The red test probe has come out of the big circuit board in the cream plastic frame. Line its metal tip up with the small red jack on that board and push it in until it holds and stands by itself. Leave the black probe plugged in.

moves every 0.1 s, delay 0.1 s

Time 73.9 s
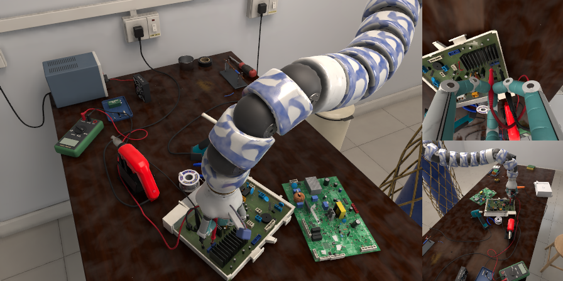C543 R503661355491599512400491498005t500487632i508504632m492505632e564587384

R504499497503468497500e498497501
R502499498502475497500e498498502
R501499499501486498500
R501499500500505500500
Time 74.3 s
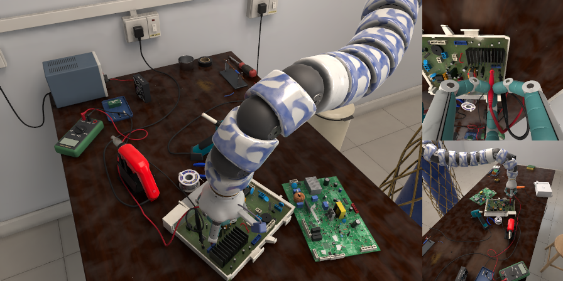C543 R504661354490599512406495467005t500487632i508504632m491504632e565586385

R501499500498521503500e502504497
R501499500497533504500m507495495
R501499500496538505500t500506496i492496494
R502499500496541505500i492495494m508495494
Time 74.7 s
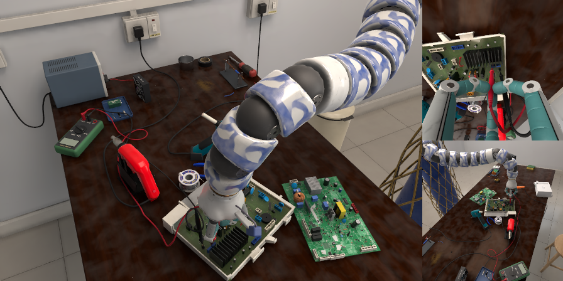C543 R504661354491599511401492487005t500487632i508504632m491504632e565587384

R502499500496541505500t500507496m509494494
R502499501496541505500t500508495i490494492m510494492
R502499500496541505500
R502500500497541505500
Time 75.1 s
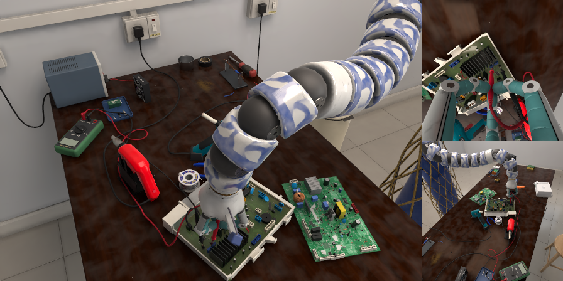C543 R504661354490599511406487531005t500487632i508504632m491504632e567590382

R501498500496541505500m510494493
R501498501496541505500
R502499500496539505500
R502499499497529503500
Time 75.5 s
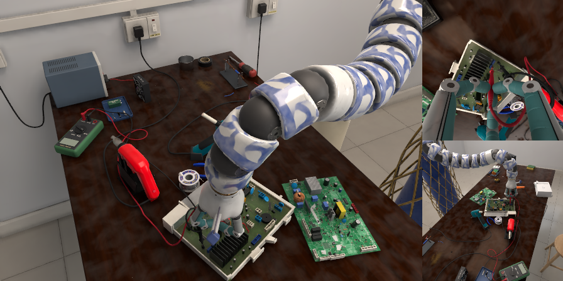C543 R504661355490599511430485570005t500487632i508504632m492505632e567593381

R501499499499515502500
R501499500500499500500
R501500500502487499500t500506496i491497494m506493495
R501500500501486498500t500507496i489496493m507493494
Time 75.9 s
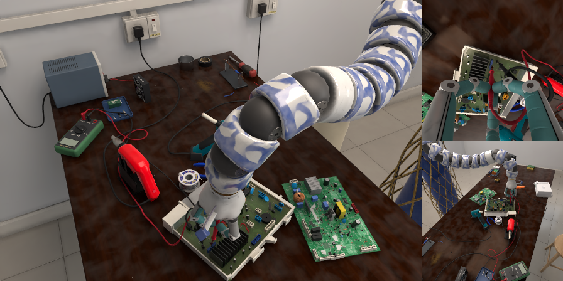C543 R504661354490599511441485580005t500487632i509503632m492505632e568593381

R501501500501490499500t500507495m508493493
hold
hold
hold
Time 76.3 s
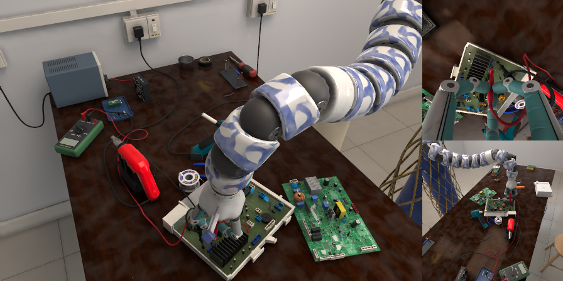C543 R504661354490599511433485573005t500487632i508504632m492504632e568593381

hold
R501500500
R501499500
R501498500
R502497500
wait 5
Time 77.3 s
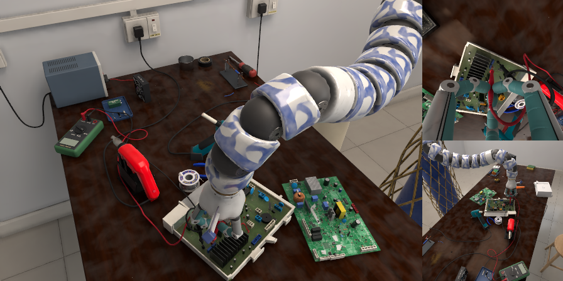C543 R504661354490599511433485573005t500487632i508504632m492504632e568593380

R501497499
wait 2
R501498500
R501500500
R501502500
R501503500t500508495i489496492m508493493
hold
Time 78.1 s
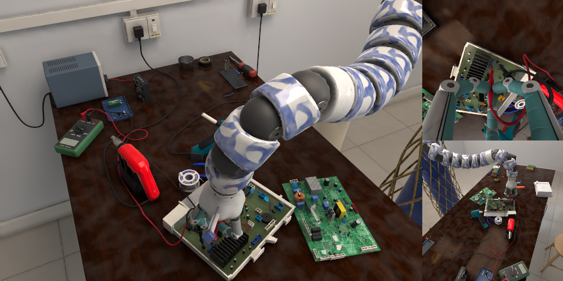C543 R504661354490599511433485573005t500487632i508504632m492504632e568593380

hold
Rt500506496i492497494m506494495
R502500500t500502499i497499499m502498499
Rt500499500i501500500m499500500
R502499500t500497500i503501500m497502500
R502499500501496499500t500495500i504503500m496502500
R501499500501492499500t500487501i513509500m488508500e497495502
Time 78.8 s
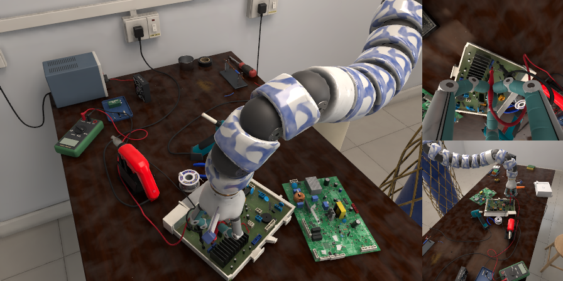C543 R504661354490599511433485572010t500484632i510504632m490505632e568593380

R501498500501487498500t500490500m490506500
R501498500501483498500t500496500i508505500
R501496500501484498500m497502501
R502494499501488499500
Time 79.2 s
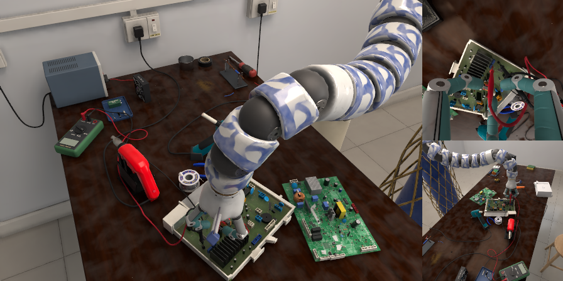C543 R504661354491599511425486564032t500474632i521512632m480511632e567592381

R502489498e499490500
R503484498e499485500
R503477497e499481499
R504470497
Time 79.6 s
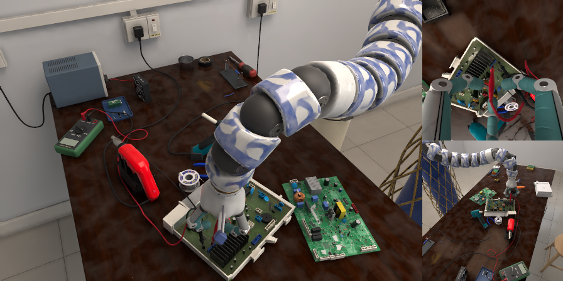C543 R505659354491599511418486556033t500476632i521512632m479512633e568590381

R504465497
R506461496
R508458496498500503500
R510457497496500507500
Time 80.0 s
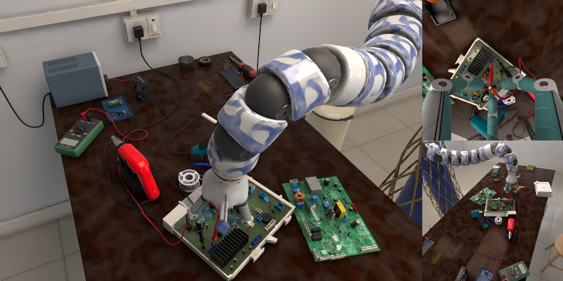C543 R506648353490599511418486556033t500476632i521512632m479512633e569583379

R513460498492500511500
R514463501490500515500
R516468505490500516500
R519474508490500515500
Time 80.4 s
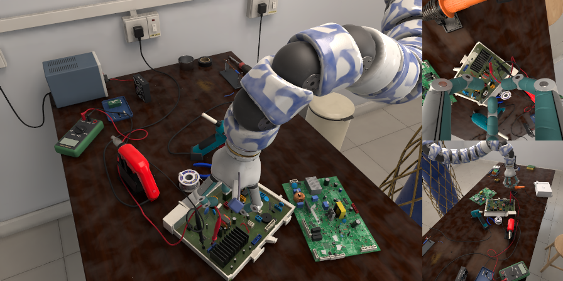C543 R508635352480598503420482557033t500476632i521512632m479512633e581580375

R516480510493500512500
R514485509496501508500
R510492506
R505495503
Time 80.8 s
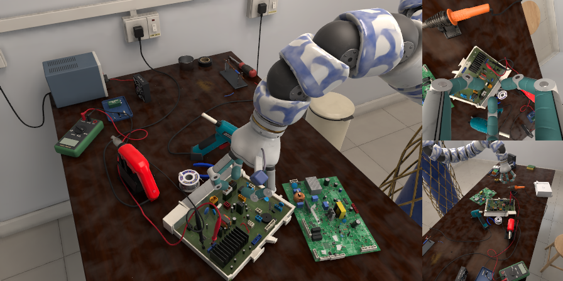C543 R513628355467594493423477559033t500476632i521512632m479512633e599579372

R502497501
hold
hold
Re496509500
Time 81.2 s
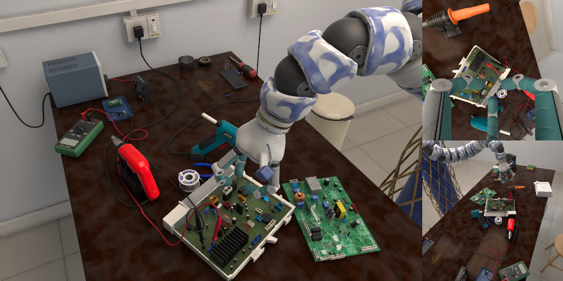C543 R514627355466594493423476559033t500476632i521512632m479512633e600579372

hold
hold
hold
hold
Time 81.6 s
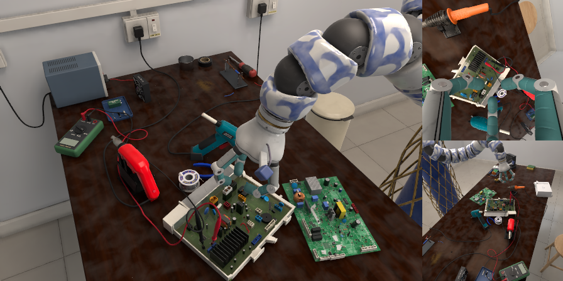C543 R514627355466594494423476559033t500476632i521512632m479512633e599581371

hold
hold
hold
hold
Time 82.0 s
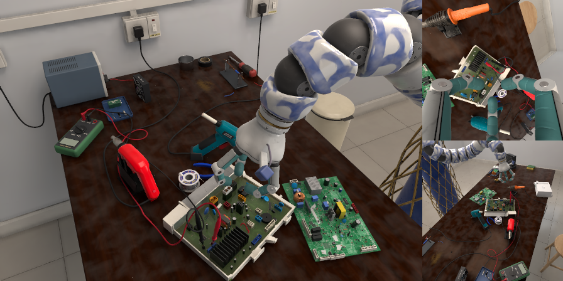C543 R514627355466594494423476559033t500476632i521512632m479512633e599581371

hold
hold
hold
hold
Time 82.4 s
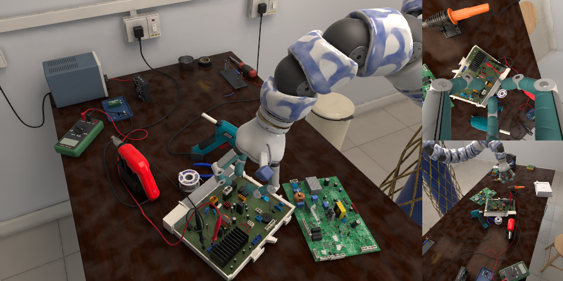C543 R514627355466594494423476559033t500476632i521512632m479512633e599581371

done
